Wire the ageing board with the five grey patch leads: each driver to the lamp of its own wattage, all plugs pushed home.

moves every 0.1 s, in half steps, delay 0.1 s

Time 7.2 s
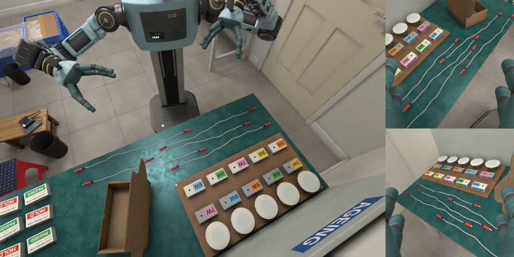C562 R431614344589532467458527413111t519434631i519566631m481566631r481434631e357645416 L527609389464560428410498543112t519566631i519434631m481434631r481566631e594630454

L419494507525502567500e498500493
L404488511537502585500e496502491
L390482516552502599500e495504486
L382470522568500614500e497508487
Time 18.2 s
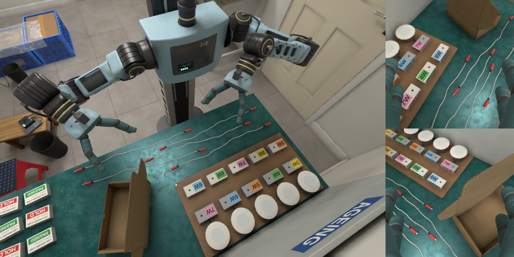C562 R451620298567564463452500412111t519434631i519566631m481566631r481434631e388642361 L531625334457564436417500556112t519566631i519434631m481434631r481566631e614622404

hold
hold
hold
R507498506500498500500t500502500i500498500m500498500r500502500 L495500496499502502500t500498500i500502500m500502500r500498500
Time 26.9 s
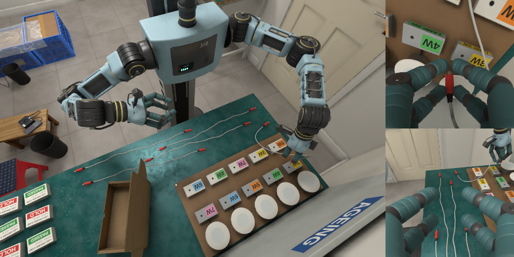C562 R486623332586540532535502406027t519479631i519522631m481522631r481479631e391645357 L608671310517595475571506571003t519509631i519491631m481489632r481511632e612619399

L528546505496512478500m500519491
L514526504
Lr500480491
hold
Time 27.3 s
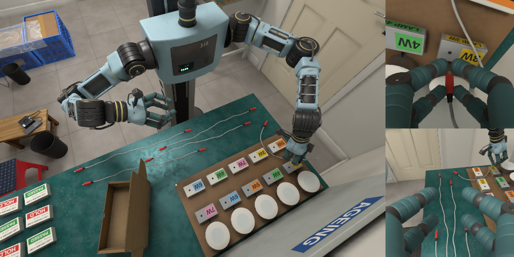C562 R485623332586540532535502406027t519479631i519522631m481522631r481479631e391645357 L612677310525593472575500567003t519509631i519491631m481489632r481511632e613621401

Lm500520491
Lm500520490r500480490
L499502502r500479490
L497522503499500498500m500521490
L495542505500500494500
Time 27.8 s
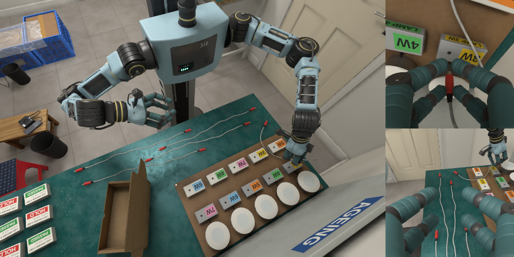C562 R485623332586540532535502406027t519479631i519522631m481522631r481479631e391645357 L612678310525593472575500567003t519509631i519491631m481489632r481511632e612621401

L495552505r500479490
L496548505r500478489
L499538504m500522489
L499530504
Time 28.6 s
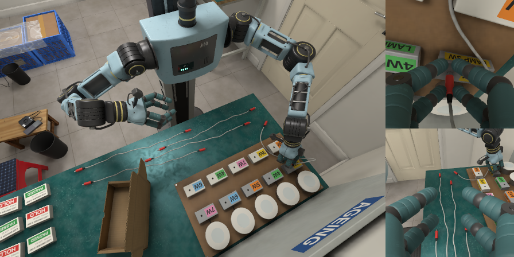C562 R485623333586539532535501406027t519479631i519522631m481522631r481479631e391645357 L611688311528592472574498567003t519509631i519491631m481489632r481511632e612626400

Lm500523488
Lr500476488
Lm500524488
hold
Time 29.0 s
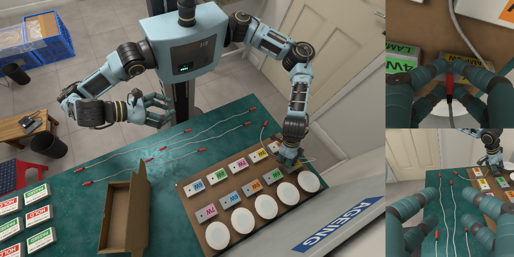C562 R485623332586539532535502406027t519479631i519522631m481522631r481479631e391644357 L611689311528592471574498567003t519509631i519491631m481489632r481511631e612626400

L501506502502504501500t500498499i500503499m500510496r500490496
L503506505502510501500t500495498i500508497
L503504505t500496498i500506497m500509496r500491496
L501500502501500502500t500502500i500499499m500504498r500496498
L502488501501494504500t500507500i500493500m500498499r500502499
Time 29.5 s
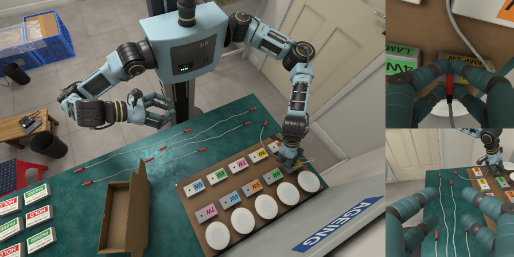C562 R485623332586539532535502406027t519479631i519522631m481522631r481479631e391644357 L611689311527592471577498564000t519507630i519494630m481489632r481511631e612626401

L502474499504492509500t500508501i500491501m500496500r500504500
L502466499504496509500r500504500
hold
hold
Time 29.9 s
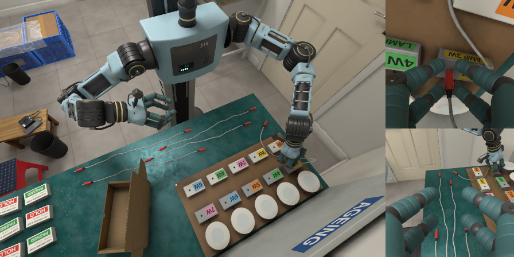C562 R486623332586540532535502406027t519479631i519522631m481522631r481479631e391645357 L611685310524593473575500566014t519515631i519485631m481485631r481515631e612625400

hold
hold
R501500502 L501498502
Lt500495500i500505500m500506500r500495500
L502502501
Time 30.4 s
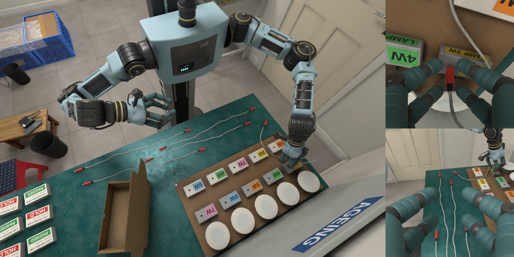C562 R486623332586539532535502406027t519479631i519522631m481522631r481479631e391645357 L611685310524593473575500566014t519515631i519485631m481485631r481516631e612624400

L502506499t500495500i500505500m500506500r500495500
L502508499t500495500i500505500m500506500r500495500
Lt500495500i500505500m500506500r500495500
Lt500495500i500505500m500501500r500499500
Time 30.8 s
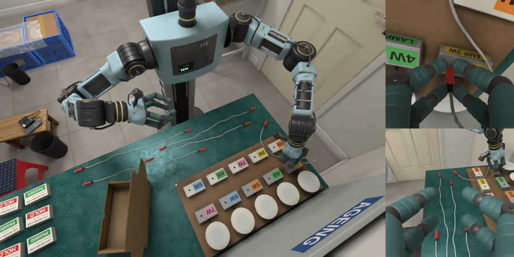C562 R486623332586540532535502406027t519479631i519522631m481522631r481479631e391644357 L612685310524593473575500566002t519508631i519491631m481491632r481511632e612625400

Lt500495500i500505500
Lt500494500i500506500
Lt500494499i500507499m500501499
Lt500496498i500505498m500505498r500496499
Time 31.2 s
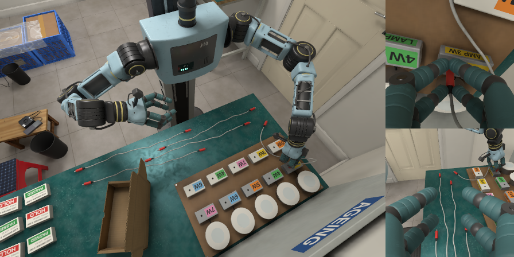C562 R486623332586540532535502406027t519479631i519522631m481522631r481479631e391644357 L612686310524593473575500566000t519505632i519493633m481491632r481510632e612625400

Lt500494496i500510495m500510496r500491496
Lt500490495i500516492m500515494r500485494
Lt500488494i500517491m500516493r500484493
hold
Lt500489495
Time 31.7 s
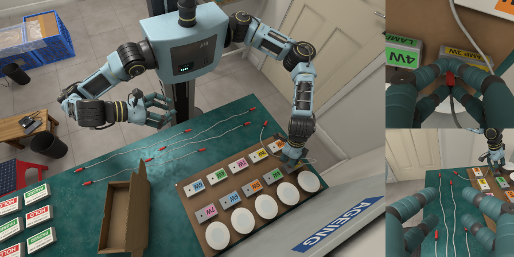C562 R486623332586540532535502406027t519479631i519522631m481522631r481479631e391645357 L612686310524593473575500566000t519504632i519493632m481493632r481510631e612625400

L501504502
L501508502
L499514502
L499518504
L499524504e498502499
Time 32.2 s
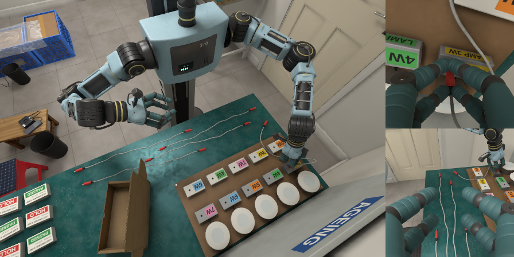C562 R485623333586539532535501406027t519479631i519522631m481522631r481479631e391644357 L612686310524593473575500566000t519504632i519493632m481493631r481509631e611625400

L501528504
L501528504t500492497i500512495m500510496r500490496
L501528504
L501528504
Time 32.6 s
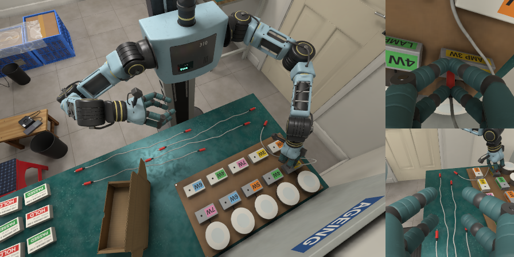C562 R485623333586539532535501406027t519479631i519522631m481522631r481479631e391644357 L611688310525593472575500566000t519504632i519493633m481494631r481509631e611625400

Lt500492496
L504512501t500496497i500508495m500506497r500493497
L506500502t500506499i500497498m500496500r500502500
L506494502t500515499i500488498m500487500r500510500
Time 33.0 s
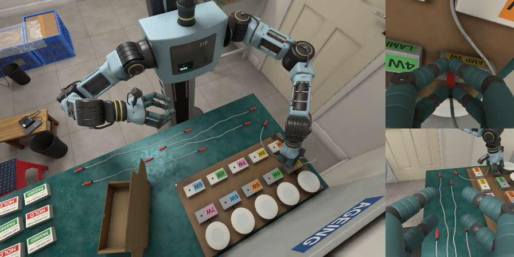C562 R485623333586539532535501406027t519479631i519522631m481522631r481479631e391644357 L611688310525593472575500566000t519506631i519493632m481492631r481510630e611625400

L504490501t500516500i500485500m500485501r500513501
Li500488500m500486500r500512500
Lm500493500r500506500
L498494506m500498500r500502500
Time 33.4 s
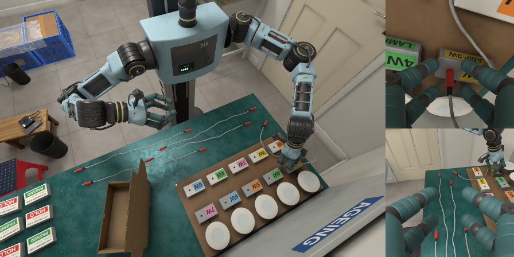C562 R486623332586540532535502406027t519479631i519522631m481522631r481479631e391644357 L611687310524593473575500566026t519521631i519479631m481478631r481522631e612625400

hold
hold
R504502516500496500500 L501490502501496504500
R510506532501492498500 L501478502501494511500
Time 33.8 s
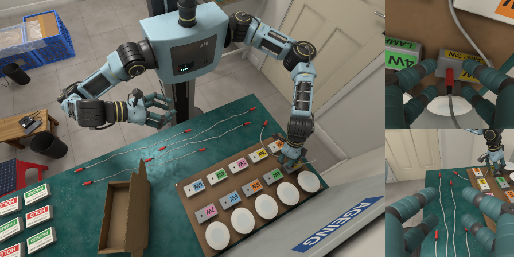C562 R486623333586540533535502406027t519479631i519522631m481522631r481479631e391645357 L611687310523594474575500567028t519522631i519478631m481478631r481522631e612625400

R525518559501486498500 L499458502503488519500
R545530577501480498500 L499440502505482528500
R571544575501476498500e495464482 L495426503505476535500
R590550566501474498500 L493422502506476539500
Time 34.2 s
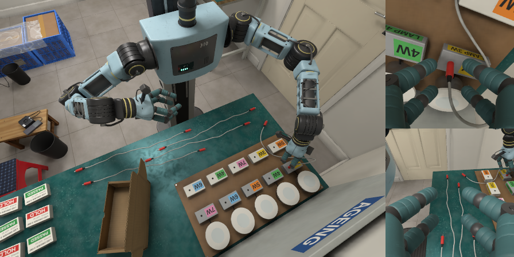C562 R492627342583539541543501410027t519479631i519522631m481522631r481478631e391645357 L611679311513596477568508573028t519522631i519478631m481478631r481522631e611622399

R585548540501478498500e499394444 L489432503505478535500
R568544517501484498500e535492441 L488446505505484528500
R560538502500488500500e563560443 L488456505504486524500
R558532501500488500500e577588444 L486460505503488519500
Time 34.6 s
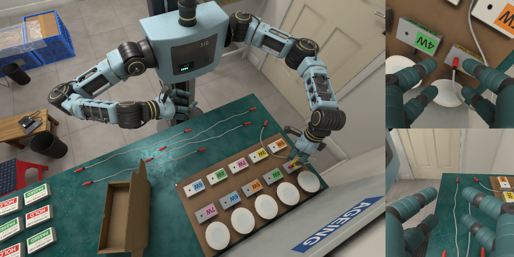C562 R504634347578537550553502415027t519479631i519522631m481522631r481478631e394639348 L609669311498598481558517580028t519522631i519478631m481478631r481522631e611620398

R573536499498484499500 L479456507504484524500
R592544490498480499500 L468450510504482530500
R609554480498478499500 L455450515506478537500
R619560474498474499500 L441454517507476541500
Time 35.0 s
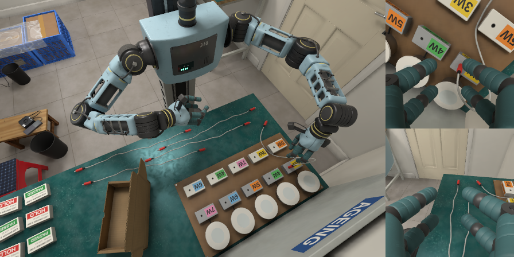C562 R517641345573536558562501421027t519479631i519522631m481522631r481478631e411652338 L604662312485597482547523585028t519522631i519478631m481478631r481522631e611618398

R622562471498474499500 L435466519507474541500
R622564469498474499500 L430474520507474541500
R621564467498474499500 L436482520507478535500
R621564467498474499500 L450488515505484528500e508504510
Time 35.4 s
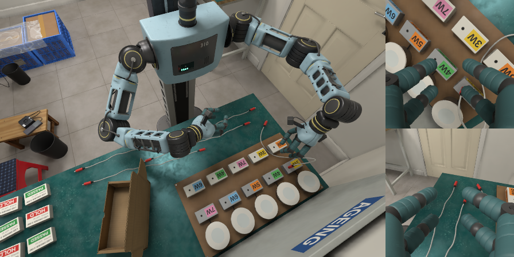C562 R538652339562536570574501433027t519479631i519522631m481522631r481478631e435658330 L593657315466592483527527592028t519522631i519478631m481478631r481522631e612620400

R618564470498474499500 L466492509504490518500e504502507
R615564475498476499500 L482496505501494511500
R598556483498480499500
R575544489498486499500
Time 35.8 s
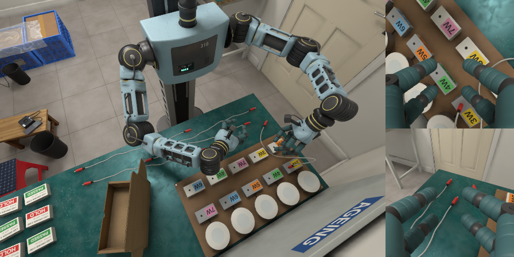C562 R554661335553536577583500443027t519479631i519522631m481522631r481478631e459657328 L590656316461590482522528593028t519522631i519478631m481478631r481522631e613620401

R547528496498492499500 L497498503
hold
hold
hold
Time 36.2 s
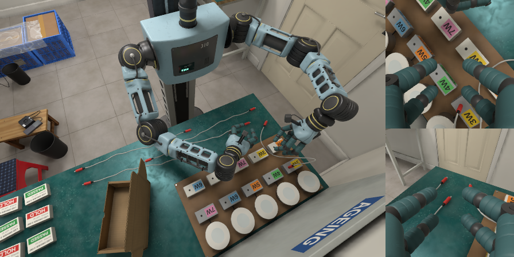C562 R560664334550536579585500447027t519479631i519522631m481522631r481478631e467655329 L590656316460590482522528593028t519522631i519478631m481478631r481522631e613620401

hold
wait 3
R496498499 L494500500
hold
hold
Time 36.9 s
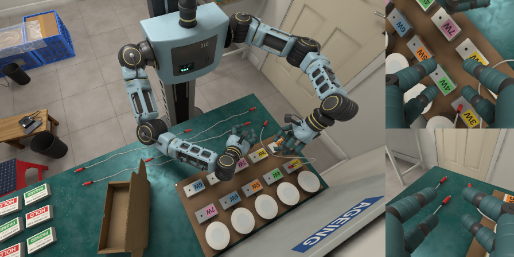C562 R560664334550536579584500446027t519479631i519522631m481522631r481478631e467655329 L589656316460590482522528593028t519522631i519478631m481478631r481522631e613620401

hold
hold
R498500501 B500501500
B500509500
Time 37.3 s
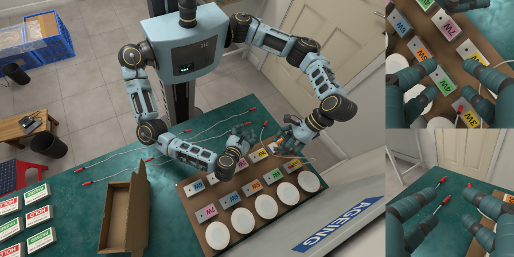C562 R560664334550536579584500446027t519479631i519522631m481522631r481478631e467655329 L589656316460590482522528593028t519522631i519478631m481478631r481522631e613620401

R498500501 B499523500
B498539500
B498549501
B498554501
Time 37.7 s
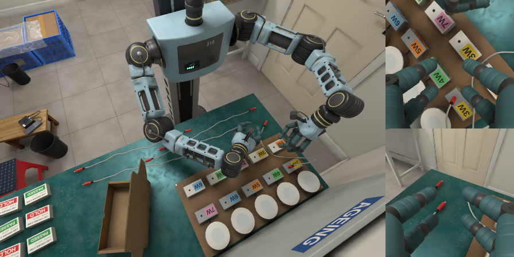C562 R575664342550536579584500447027t519479631i519522631m481522631r481478631e479655336 L604656324460590482522528593028t519522631i519478631m481478631r481522631e625620408

B498554501
B499548500
B499537500
B499522500
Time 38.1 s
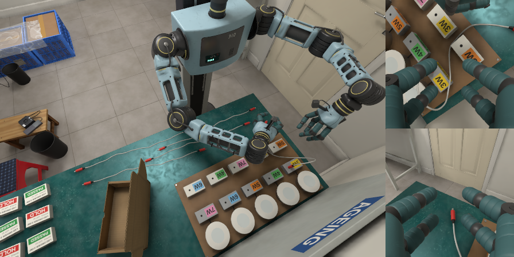C562 R591665351550537579585500447027t519479631i519522631m481522631r481478631e497655345 L620656333460590482522528593028t519522631i519478631m481478631r481522631e643620417

hold
hold
hold
hold
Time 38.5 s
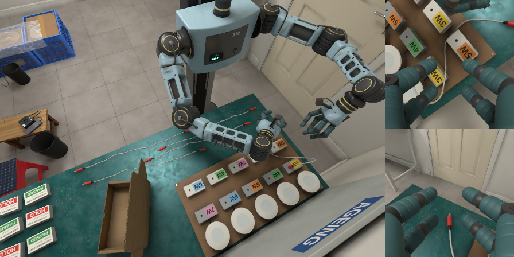C562 R591665351550536579585500447027t519479631i519522631m481522631r481478631e498655346 L620656333461590482522528593028t519522631i519478631m481478631r481522631e644620418

hold
hold
hold
hold
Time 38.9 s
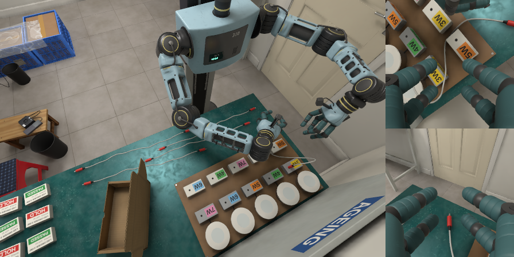C562 R592665351550536579585500447027t519479631i519522631m481522631r481478631e499655346 L622656333460590482522528593028t519522631i519478631m481478631r481522631e645620419

R500506506
R505518514
R514538526
R517556536
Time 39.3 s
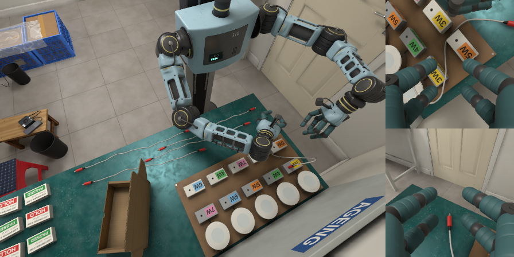C562 R593667353550536579584500447027t519479631i519522631m481522631r481478631e499656347 L621656333460590482522528593028t519522631i519478631m481478631r481522631e645620419

R519570543
R521580543
R518586540
R517590538500498500500t500504500i500496500m500496500r500504500
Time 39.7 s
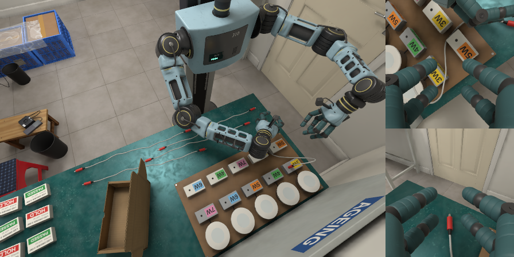C562 R597679359550536579585500447027t519479631i519522631m481522631r481478631e501661351 L621656333460590482522528593028t519522631i519478631m481478631r481522631e645620419

R514590533t500504499i500494499m500495499r500505499
R512586526t500505500i500496500m500496500r500504500
R507570519t500505500i500496500m500496500r500504500
R503552511i500497501m500497501r500503501
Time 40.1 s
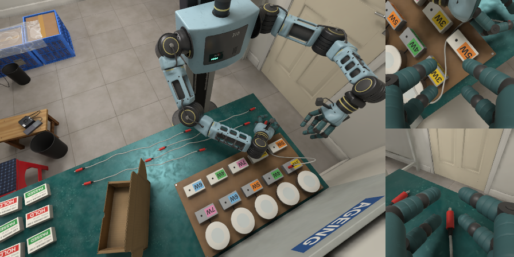C562 R599694364549536580585500448015t519485631i519516631m481517631r481484631e505664356 L621656333460590482522528593028t519522631i519478631m481478631r481522631e645620419

R500530506t500505500i500496501m500496501r500504501
Rt500505500i500496500m500496500r500504500
Rt500505500i500495500m500495500r500505500
R498504501t500505500i500495500m500494500r500506500
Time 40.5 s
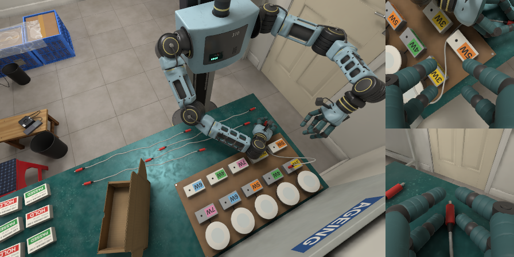C562 R600696364549536580585500448006t519490631i519512631m481515632r481485631e506664357 L621656333461590482522528593028t519522631i519478631m481478631r481522631e645620419

R498496501t500505500i500495500
R498484501t500505500i500495500m500493499r500507499
R498464501t500503500i500495500m500497499r500508499
R498446501t500501499i500498499m500495498r500505498
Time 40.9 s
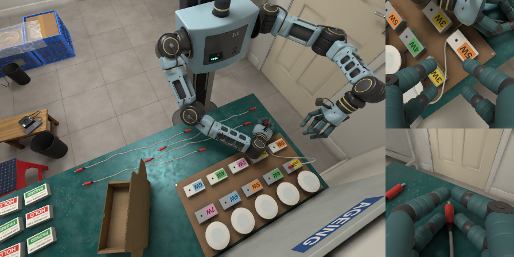C562 R600695364549536579585500447000t519494632i519508632m481512632r481488632e505664356 L621656333460590482522528593028t519522631i519478631m481478631r481522631e645620418

R498442501t500500499r500504498e490488483
R498450501t500498499i500500499m500496498r500503498e492486483
R498466501t500497500i500501500m500497499r500503499
Rm500497499
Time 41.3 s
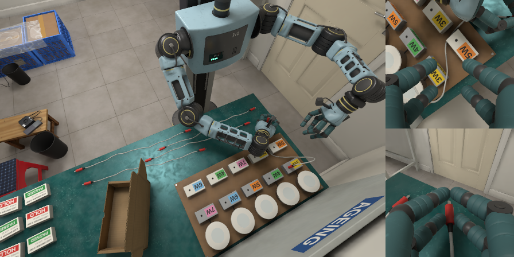C562 R600686364549536579585500447000t519492631i519508631m481512632r481488632e503663354 L621656333460590482522528593028t519522631i519478631m481478631r481522631e645620419

Ri500501500m500496499r500504499
hold
Rm500495498r500505498
Rm500494498
R498494501498500499500m500493498r500506498
R496486499494498498500
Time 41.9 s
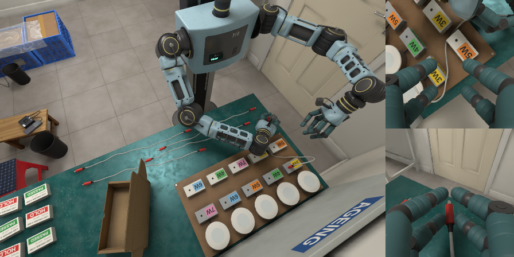C562 R600686364549536579585500447001t519491631i519509631m481512632r481488632e503663354 L621656333460590482522528593028t519522631i519478631m481478631r481522631e645620419

R493472494484492500500m500493497r500507497
R491456489473488499500m500492497
R488442484463482500500r500508497
R487434480456480501500m500491497
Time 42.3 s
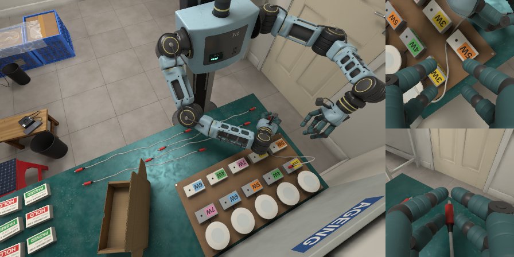C562 R599680362545545577588494452001t519491631i519509631m481512632r481488632e503659351 L621656333460590482522528593028t519522631i519478631m481478631r481522631e645620419

R484430475452478499500r500509497
R481430472452478499500r500509496
R478432467452478499500m500490496r500510496
R477438465452478501500
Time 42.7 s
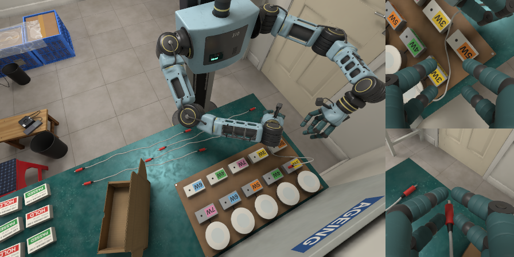C562 R596670358536565567593483466002t519491631i519509631m481511632r481488632e505649345 L621656333460590482522528593028t519522631i519478631m481478631r481522631e645620419

R474442460452480501500r500511496
R472446457452480501500m500489495r500511495
R469452452452478501500r500512495
R468458450452478499500m500488495
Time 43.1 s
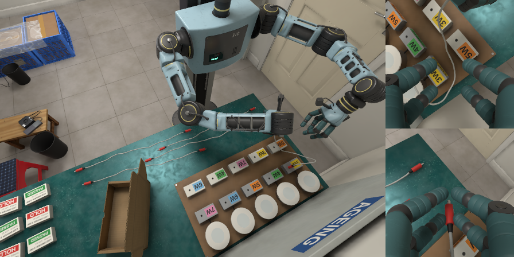C562 R592662351529581551596477482002t519491631i519509631m481511632r481488632e505640341 L621656333460590482522528593028t519522631i519478631m481478631r481522631e645620419

R465466447452478501500
R464476442452478501500r500513495
R462484440452478501500m500487495
R462496442452478501500r500514494
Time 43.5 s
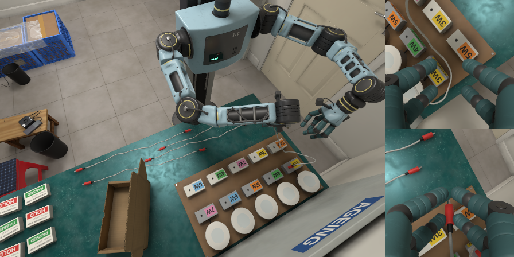C562 R587658342523591534597476498002t519491631i519509631m481511632r481488632e503633339 L621656333460590482522528593028t519522631i519478631m481478631r481522631e645620419

R462508442452478499500m500487494e467476485
R463518444452478499500m500486494
R464530449452478499500r500515494
R467540454450480501500
